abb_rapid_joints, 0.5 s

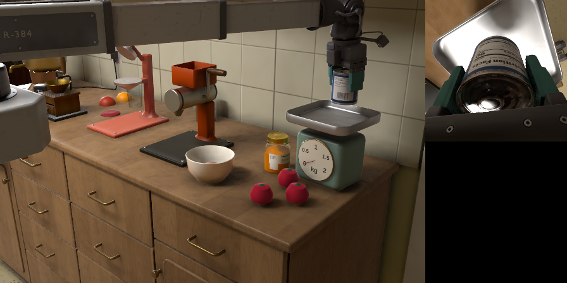R joints 21 219 228 0 -84 2, 858 -313 268, 10 -4 -99, -40 -92 -1, 67. Torso joints 890. Camera -239 -869 554, 68 64 -35, 68 -73 -1
MoveAbsJ [21.2,219.1,228.1,0.1,-84.1,2.3], vmax, fine, tool0;
g_MoveTo 67.5;
Set_torso [890.5];

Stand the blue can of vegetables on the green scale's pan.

MoveAbsJ [22.7,222.6,231.6,0.0,-84.3,2.6], vmax, fine, tool0;
g_MoveTo 57.5;
